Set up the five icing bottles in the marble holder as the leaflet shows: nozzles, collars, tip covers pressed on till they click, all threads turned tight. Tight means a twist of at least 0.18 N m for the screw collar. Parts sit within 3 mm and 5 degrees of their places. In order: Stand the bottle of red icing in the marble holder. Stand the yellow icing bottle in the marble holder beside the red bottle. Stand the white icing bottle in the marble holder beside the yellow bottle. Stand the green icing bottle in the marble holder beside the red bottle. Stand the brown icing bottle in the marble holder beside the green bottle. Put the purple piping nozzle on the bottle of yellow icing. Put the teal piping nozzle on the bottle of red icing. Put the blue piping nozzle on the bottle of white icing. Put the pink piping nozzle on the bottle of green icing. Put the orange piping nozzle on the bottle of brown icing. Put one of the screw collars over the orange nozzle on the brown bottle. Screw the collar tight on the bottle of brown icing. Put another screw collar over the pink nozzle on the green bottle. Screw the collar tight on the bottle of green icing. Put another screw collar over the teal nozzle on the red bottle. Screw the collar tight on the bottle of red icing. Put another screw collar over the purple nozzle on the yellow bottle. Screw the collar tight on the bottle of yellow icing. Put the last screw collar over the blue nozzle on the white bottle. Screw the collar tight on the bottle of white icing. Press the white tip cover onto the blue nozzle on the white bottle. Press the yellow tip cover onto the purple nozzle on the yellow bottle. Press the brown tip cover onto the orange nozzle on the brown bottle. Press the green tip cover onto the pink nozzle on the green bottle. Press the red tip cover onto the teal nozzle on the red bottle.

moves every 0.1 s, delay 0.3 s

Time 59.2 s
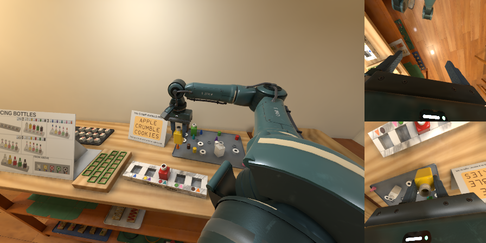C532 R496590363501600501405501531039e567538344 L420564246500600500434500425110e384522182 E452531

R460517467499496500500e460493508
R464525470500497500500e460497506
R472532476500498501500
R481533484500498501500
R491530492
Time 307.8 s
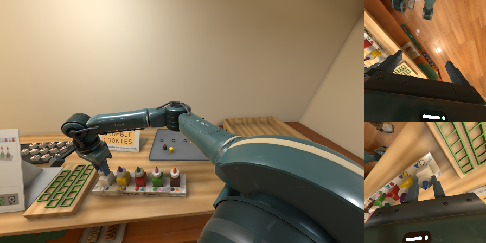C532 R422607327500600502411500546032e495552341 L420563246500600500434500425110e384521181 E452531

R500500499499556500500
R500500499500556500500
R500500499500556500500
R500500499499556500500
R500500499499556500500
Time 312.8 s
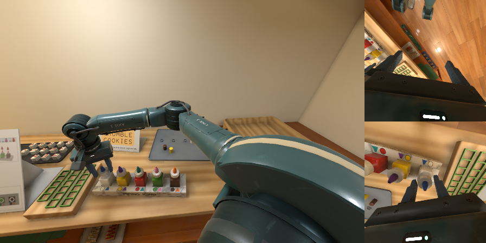C532 R423608326500600501417501444042e495551341 L420563246500600500434500425110e384521181 E452531

R500500500500448500500
R500500500500467500500
R500500500500488500500
hold
R500500500500500500460
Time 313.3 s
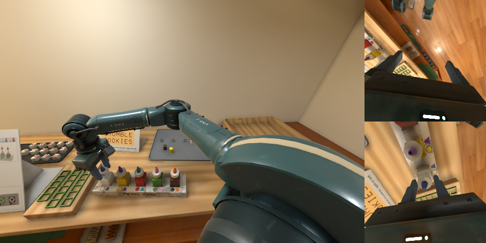C532 R423608326500600501493501400042e495551341 L420563246500600500434500425110e384521181 E452531

R500500500500500500460
R500500500500500500463
hold
hold
hold
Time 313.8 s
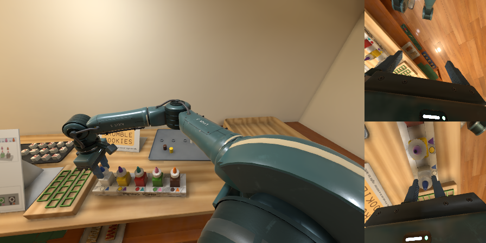C532 R423608327500600501505501400032e495550341 L420563246500600500434500425110e384521181 E452531

R500500500500523500500
R500500500500546500500
R500500500500555500500
R500501500500555500500
R500501500500556500500
R500501500499556500500
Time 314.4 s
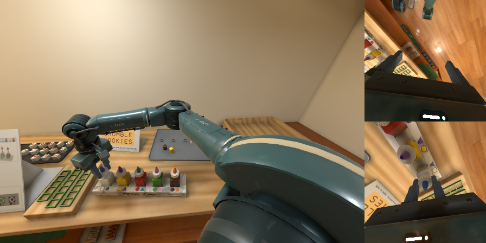C532 R423608327500600501462501407032e495551341 L420563246500600500434500425110e384521181 E452531

R501501500499556500500
R501501500500556500500
R501500499500556499500
R500500499499556499500
R500500499499556500500
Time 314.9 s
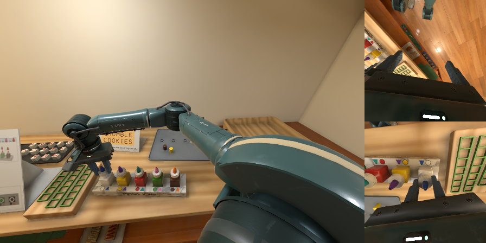C532 R422608327500600501401500485032e495552341 L420563246500600500434500425110e384521181 E452531

R501500499500556500500e499499500
R501500499500556500500
R500500499499555500500
R500500499499556500500
R500500499499556500500
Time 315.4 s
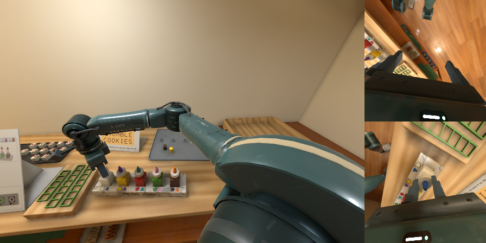C532 R422608327500600502437499577032e495552341 L420563246500600500434500425110e384521181 E452531

R500500499499556500500
R500500499499556500500
R500500499499556500500
R500500499499556500500
R500500499500556500500
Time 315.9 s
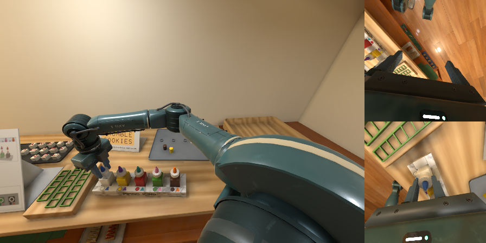C532 R423608327500600502534498594032e495553341 L420563246500600500434500425110e385521181 E452531

R500501499500556500500
R500501499500556500500
R500501499499556500500
R500501499499556500500
R500501500500556500500
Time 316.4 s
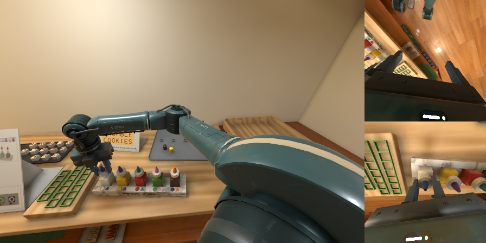C532 R423608327501600502598499519032e495555341 L420563246500600500434500425110e384521181 E452531

R500501500500556500500
R500501500500552500500
R500501500500533500500
hold
hold
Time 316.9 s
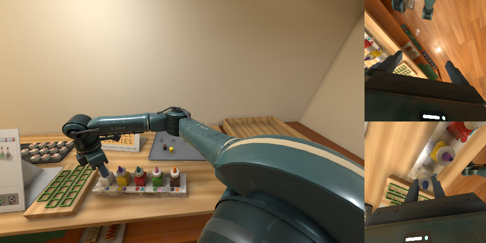C532 R422608327500600501567501426032e495557340 L420563246500600500434500425110e384521182 E452531

hold
R500500500500500500510
hold
hold
R500500500
R500500500500488500500
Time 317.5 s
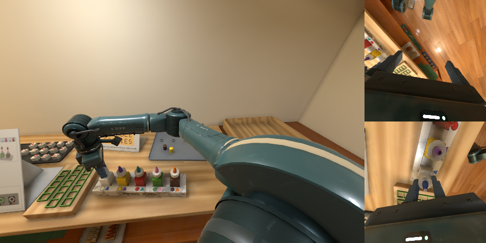C532 R422608327500600501552501414032e495558340 L420563246500600500434500425110e384521182 E452531

R500500500500466500500
R500500500500451500500
R500500500500445500500
R500500500500445500500
R500499500500444500500
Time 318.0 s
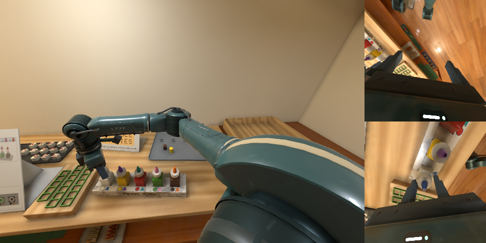C532 R423608327500600501562501422042e495557340 L420563246500600500434500425110e384521181 E452531

R500500500500444500500
R500500500500445500500
R500500500500445500500
R500500500500445500500
R500500500500445500500
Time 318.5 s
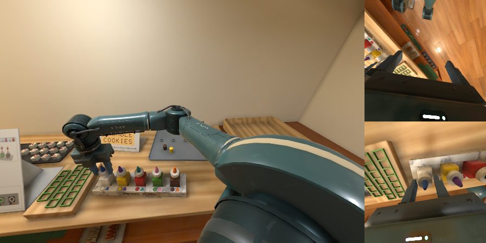C532 R423608326500600501598499522042e495556341 L420563246500600500434500425110e384521181 E452531

R500500500500444500500
R500500500500445500500
R500500500500445500500
R500500500500444500500
R500500500500445500500
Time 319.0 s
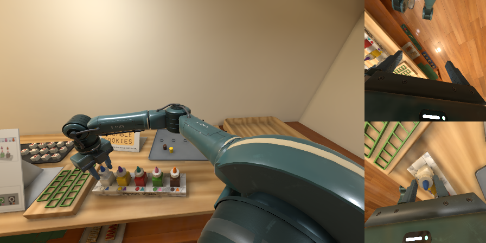C532 R423608326501600501542499591042e495554341 L420563246500600500434500425110e384521181 E452531

R500500500500445500500
R500500501500445500500
R500500501500444500500
R500500500500444500500
R500500500500445499500
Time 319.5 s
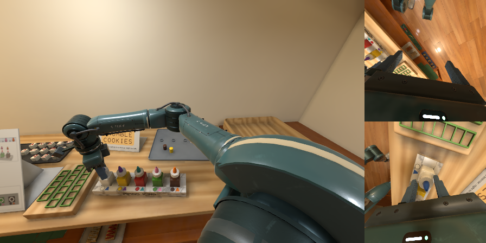C532 R423608326500600501437499577042e495553341 L420563246500600500434500425110e384521181 E452531

R500500500500445499500
R500500500499445500500
R500500499499445500500
R500500500500444500500
R499500500500445500500
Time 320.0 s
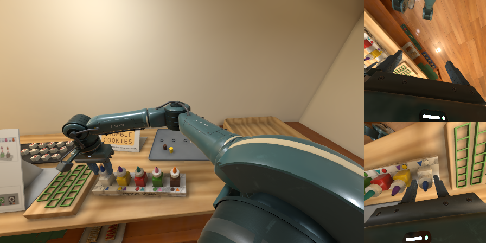C532 R423608327501600501400501496042e495552341 L420563246500600500434500425110e384521181 E452531

R500500500500444500500
R500500500500444500500
R500500500500457500500
R500500500500479500500
hold
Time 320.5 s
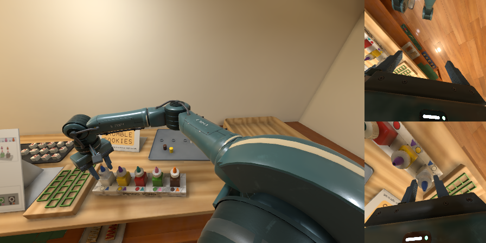C532 R423608327501600501461501408042e495551341 L420563246500600500434500425110e385521181 E452531

hold
R500499500500500500460
R500499500500500500460
R500500500500500500463
hold
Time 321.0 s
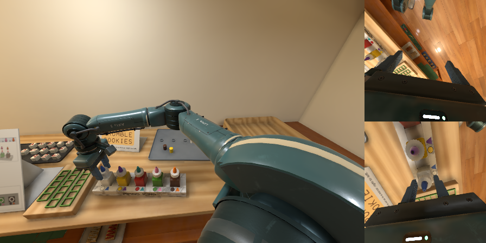C532 R423608327501600501499501400042e495551341 L420563246500600500434500425110e384521181 E452531

hold
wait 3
R500500500500523500500
R500501500500545500500
R500501500500554500500
R500501500500555500500
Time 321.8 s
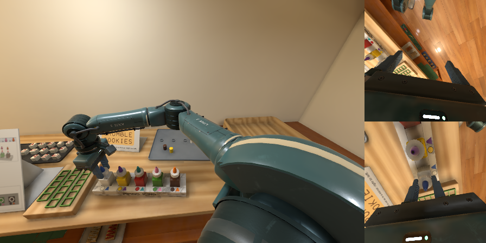C532 R423608327501600501499501400032e495551341 L420563246500600500434500425110e384521182 E452531

R500501500500555500500
R500501500500554500500
R501501500500555499500
R501501500500555499500e500497500
R501501500500555499500
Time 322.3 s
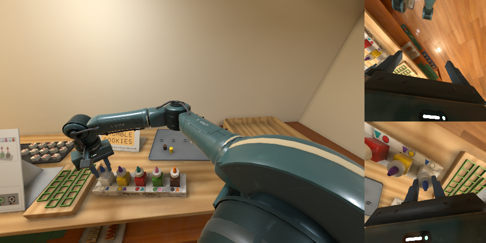C532 R422608327500600501419501441032e495552341 L420563246500600500434500425110e384521182 E452531

R501501500500552500500
R501501499499537499500
R501501499499521499500
R501501499500514499500
R501501499500512499500
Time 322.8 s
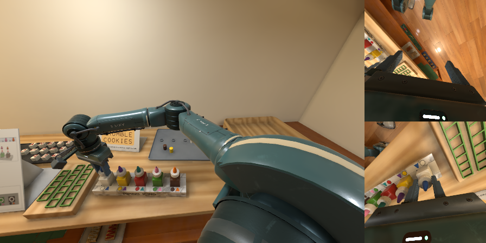C532 R422608327500600501407499536032e495551341 L420563246500600500434500425110e385521182 E452531

R501501499499512499500
R500501499499512499500
R500500499499512499500
R501500499499512500500
R501500499499512500500
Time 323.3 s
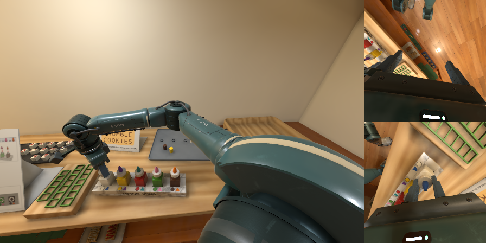C532 R422608327500600502422499562032e495551341 L420563246500600500434500425110e385521181 E452531

R500500499499512499500
R500500499499510499500
R500500500500499500500
hold
hold
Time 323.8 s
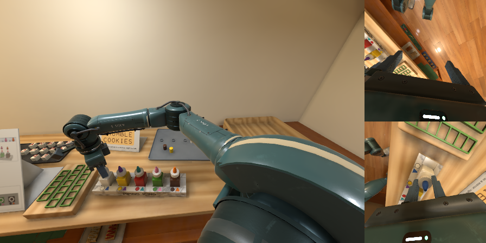C532 R423608327500600501435499576032e495552341 L420563246500600500434500425110e385521181 E452531

hold
hold
R500500500500500500511
hold
hold
hold
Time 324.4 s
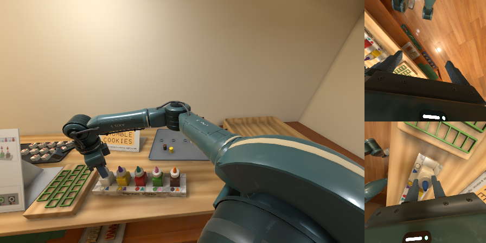C532 R422608327500600501436499577032e495552341 L420563246500600500434500425110e385521182 E452531

hold
hold
R500488500
R501477500500500500492
R503472502500499500500
R506475505500498500500
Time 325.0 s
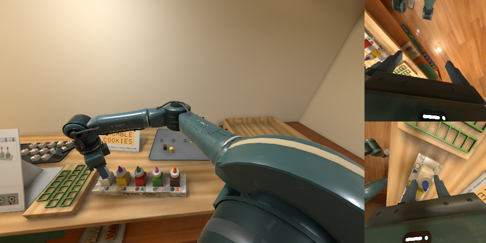C532 R423608327500600501436499577043e495552341 L420563246500600500434500425110e385521181 E452531

R514480511500496500500
R523484518500493500500
R533488525500490500500
R539491530500489500500
R542495532500488500500
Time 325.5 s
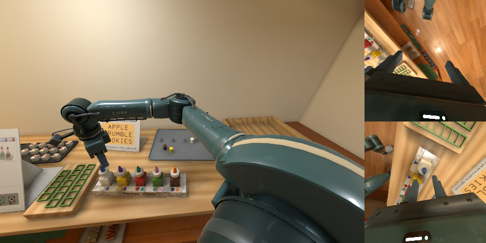C532 R427595330500600501433499574035e499546343 L420563246500600500434500425110e385521182 E452531

R543499532500487500500
R543503533500487499500
R543507533500487499500
R542510532500488500500
R542512532500488500508
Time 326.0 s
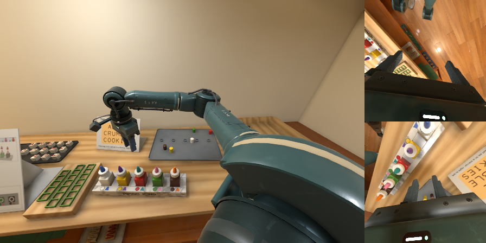C532 R448592346499600501418499558035e520545351 L420563246500600500434500425110e385521181 E452531

R542513532500488499500
R541514532500488499500
R542514531500488500500
R543512532500487500500
R543508532500487500500
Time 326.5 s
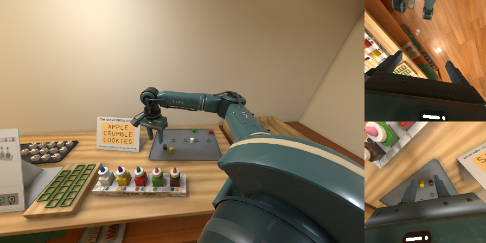C532 R471598363500600501407500537043e543547351 L420563246500600500434500425110e384521181 E452531

R543505533500488499500
R543505533500488499500
R543506532500487500500
R540510531501487500500
R537515528501489500492
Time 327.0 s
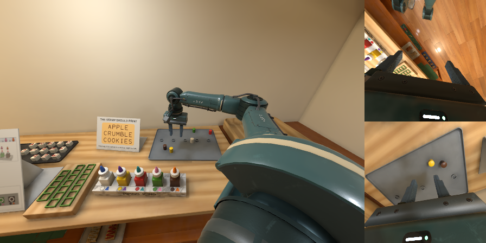C532 R494603381500600500401500515043e559548348 L420563246500600500434500425110e385521181 E452531

R530519522500491499500e507500497
R521520516500494499500e502500499
R511519509501497500500e501500500
R504518503e500502500
R501510501500499500500
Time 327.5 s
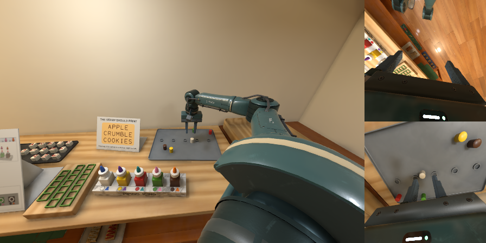C532 R513610395501600500400501495035e567549344 L420563246500600500434500425110e384521181 E452531

R500504500
R500500500500500500500
hold
R500501500
R500507500
R500514500
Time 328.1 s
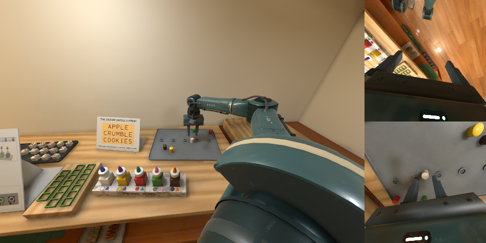C532 R515616397500600500400500493035e567549345 L420562246500600500434500425110e385521182 E452531

R500519499
R500521500
R500517500
R499512500
R499507500
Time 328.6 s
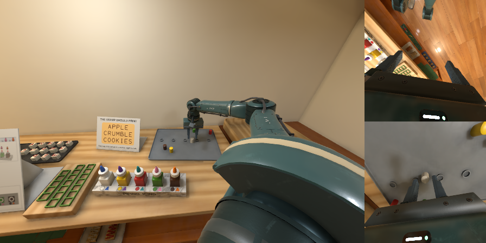C532 R515622396501600500400501493035e566550345 L420562246500600500434500425110e385521181 E452531

R500504500
hold
hold
hold
R500500500500500500465
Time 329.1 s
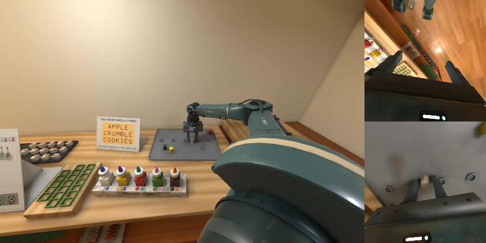C532 R515627397501600500400501493035e565552345 L420562246500600500434500425110e385521181 E452531

hold
hold
hold
hold
hold
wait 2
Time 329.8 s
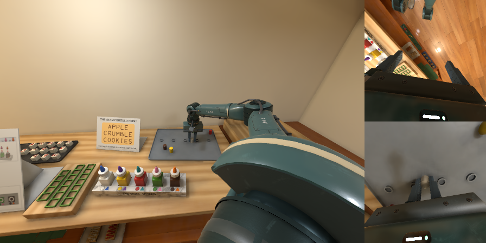C532 R515627397501600500400501493020e565552345 L420562246500600500434500425110e385521181 E452531

R499487499
R497474498
R489464492
R480462484500501500500
R470467477
R463474472500501499500
R457483468
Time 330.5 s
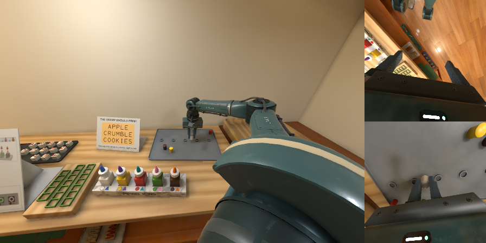C532 R514620396500600500400500493020e566550345 L420562246500600500434500425110e384521182 E452531

R455490466500501500500
R455491467
R456489468499501501500e472496509
R457484468499501500500
R458479468500501500500
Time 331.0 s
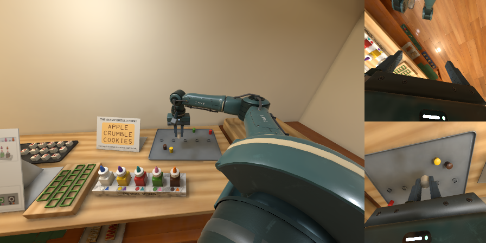C532 R495606382501600501400501495020e560548347 L420562246500600500434500425110e385521182 E452531

R459476469
R460475469
R459476469500501500500
R459478469
R457482468499501500500
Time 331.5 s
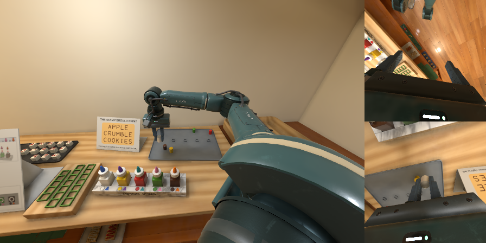C532 R470596363501600501400501497020e543546351 L420563246500600500434500425110e385521182 E452531

R456488468
R455494467500501501500
R455500466
R457505467500501501500
R460508470500501500500
